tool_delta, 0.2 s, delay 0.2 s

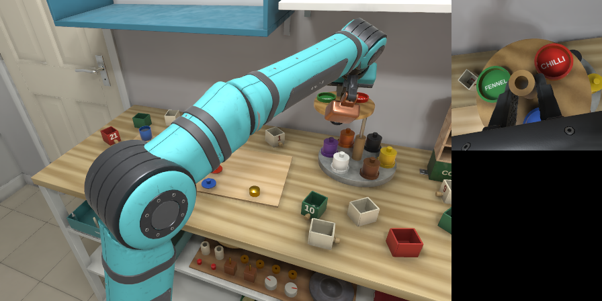R 313 383 819, 18 77 61, 96 0 -28, 23. Camera 641, -3 57 82, 100 6 0

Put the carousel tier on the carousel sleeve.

R511563516479500525477
